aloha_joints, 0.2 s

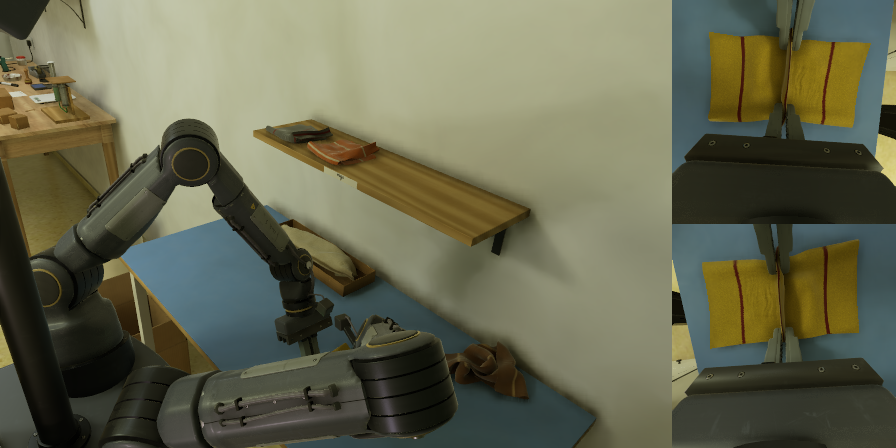R joints 44 48 46 112 -48 41 -57, 427 -174 17, 2 39 -92, 100 -5 0, 5. L joints -43 58 -26 99 -132 -34 73, 433 -75 17, -2 -39 -92, -100 5 0, 6. Torso joints 523. Base. Camera -76 -664 784, 60 64 -48, 75 -66 6
[-0.753, 1.017, -0.451, 1.734, -2.300, -0.602, 1.282, 0.05, 0.773, 0.833, 0.799, 1.948, -0.841, 0.711, -0.997, 0.04, 0.523, 0.000, 0.000, 0.000]

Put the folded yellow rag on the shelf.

[-0.767, 1.000, -0.464, 1.744, -2.303, -0.611, 1.296, 0.06, 0.777, 0.822, 0.816, 1.947, -0.825, 0.729, -1.009, 0.06, 0.523, 0.000, 0.000, 0.000]
